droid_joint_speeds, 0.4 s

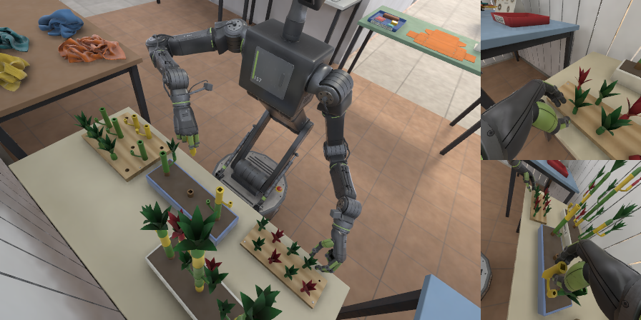R joints 67 48 -69 119 73 -62 8, 419 -80 206, 0 2 -100, 49 87 2, 17, tips 15 31 124, 24 65 125, 6 61 125, -10 42 56, -22 42 51. L joints -17 19 39 102 38 -48 37, 385 516 33, 55 -32 -77, -51 -86 -1, 28, tips 15 -25 125, 24 -68 125, 6 -68 125, -10 -41 66, -21 -39 60. Torso joints 358. Base. Camera 801 367 872, -53 -31 -79, -64 76 13

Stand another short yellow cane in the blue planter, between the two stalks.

[-0.05, -0.55, -0.10, 0.07, -1.15, -0.66, 1.74, 0.98, 0.000, 0.000, 0.000, 0.000, 0.000, 0.000, 0.000, 0.000, 0.000, 0.000, 0.000, 0.000, 0.000, 0.000, 0.000, 0.00, 0.00, 0.00, 0.00, 0.00, 0.00, 0.00, 0.70, 0.000, 0.000, 0.000, 0.000, 0.000, 0.000, 0.000, 0.000, 0.000, 0.000, 0.000, 0.000, 0.000, 0.000, 0.000, 0.000, 0.000, 0.000, 0.000]
